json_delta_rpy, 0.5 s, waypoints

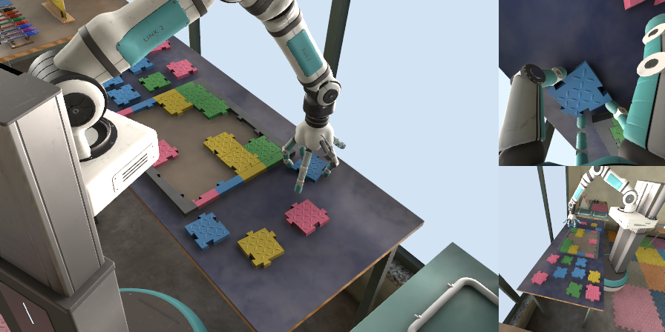R 563 -307 17, 0 -1 -100, 14 99 -1, 87, tips 0 -51 147, 113 -36 129, 31 42 147, -31 42 147, -110 -36 132. Base. Camera -363 -617 938, 63 34 -70, 50 -86 3

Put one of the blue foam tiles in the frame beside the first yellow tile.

{"arm": {"position": {"x": 0.0, "y": 0.0, "z": 10.0}, "rotation": {"roll": 0.2, "pitch": 0.1, "yaw": 0.3}, "grip": 0.52, "thumb": {"thumb_x": 0.0, "thumb_y": 2.2, "thumb_z": -0.6}, "index": {"index_x": -6.9, "index_y": 2.2, "index_z": 5.9}, "middle": {"middle_x": -1.4, "middle_y": -1.7, "middle_z": -0.6}, "ring": {"ring_x": 1.5, "ring_y": -1.7, "ring_z": -0.6}, "little": {"little_x": 1.2, "little_y": 0.1, "little_z": 0.2}}, "base": {"forward": -0.1, "left": 0.7, "turn_left": 0.0}}
